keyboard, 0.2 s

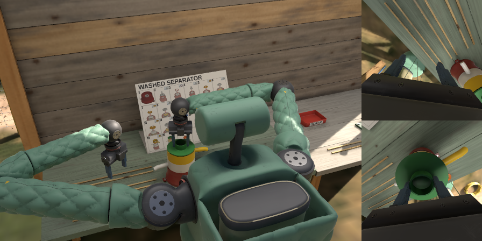R -19 985 1328, 0 100 0, 100 0 2, 57. L -296 969 1122, 1 100 1, 56 -1 83, 79. Base. Camera 1199, -1 54 84, 100 2 0

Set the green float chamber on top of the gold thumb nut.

R> f5 x10
